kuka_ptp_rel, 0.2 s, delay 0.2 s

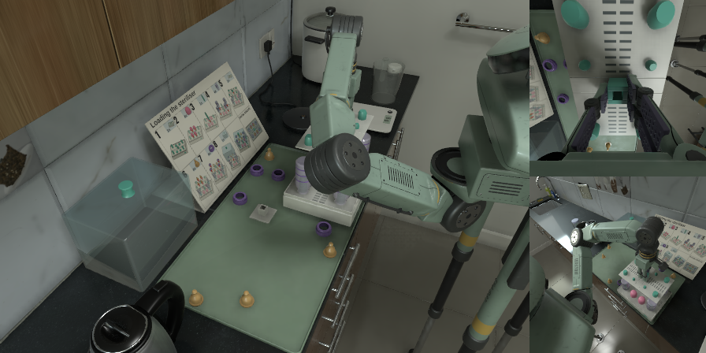R joints -37 118 55 112 49 107 11, 513 -175 1104, 0 0 -100, -98 20 0, 26. Torso joints 616. Base. Camera 461 786 1701, 20 -75 -64, -97 -24 -2

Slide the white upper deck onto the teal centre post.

PTP_REL {A1 -0.26, A2 -0.45, A3 0.28, A4 0.87, A5 0.35, A6 -0.49, A7 -0.14}
GRIP(15.0)
